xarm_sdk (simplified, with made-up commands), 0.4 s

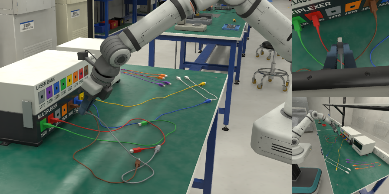R 563 533 87, 48 11 -87, 24 -97 1, 11. Base. Camera -304 1319 521, 59 -74 -32, -78 -63 3
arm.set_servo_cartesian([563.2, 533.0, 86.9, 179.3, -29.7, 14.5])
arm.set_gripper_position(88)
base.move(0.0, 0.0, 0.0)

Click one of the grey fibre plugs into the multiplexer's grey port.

arm.set_servo_cartesian([612.9, 549.2, 68.0, 179.9, -30.2, 23.1])
arm.set_gripper_position(3)
